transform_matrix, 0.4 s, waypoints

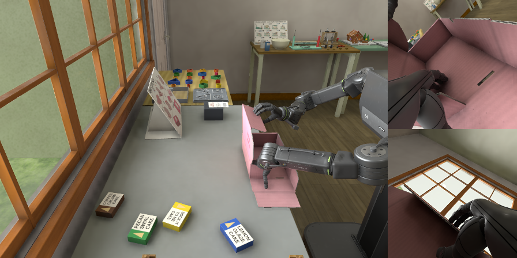R 577 -46 194, 88 32 -34, 27 23 93, 44, tips 13 11 105, 18 68 105, 4 69 105, -11 68 102, -23 69 92. L 571 116 4, 2 0 -100, 2 100 0, 81, tips 13 22 96, 17 -102 96, 3 -106 95, -11 -101 97, -24 -94 81. Base. Camera 816 990 706, 3 -88 -48, -100 -3 -2
right matrix: -0.379 0.271 0.885 0.577 0.918 0.232 0.322 -0.046 -0.118 0.934 -0.337 0.194; gripper: 0.044; thumb: 0.013 0.011 0.105; index: 0.018 0.068 0.105; middle: 0.004 0.069 0.105; ring: -0.011 0.068 0.102; little: -0.023 0.069 0.092
left matrix: -1.000 0.016 0.020 0.571 0.016 1.000 -0.002 0.116 -0.020 -0.002 -1.000 0.004; gripper: 0.081; thumb: 0.013 0.022 0.096; index: 0.017 -0.102 0.096; middle: 0.003 -0.106 0.095; ring: -0.011 -0.101 0.097; little: -0.024 -0.094 0.081
base: 0.000 0.000 0.000

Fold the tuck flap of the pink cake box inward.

right matrix: -0.374 0.279 0.885 0.576 0.921 0.228 0.317 -0.049 -0.113 0.933 -0.342 0.229; gripper: 0.038; index: 0.016 0.061 0.105; middle: 0.002 0.063 0.105
left matrix: -1.000 0.015 0.003 0.571 0.015 1.000 0.006 0.117 -0.003 0.006 -1.000 -0.001; thumb: 0.013 0.029 0.092; index: 0.017 -0.108 0.092; middle: 0.003 -0.109 0.092; ring: -0.010 -0.105 0.092; little: -0.025 -0.104 0.072
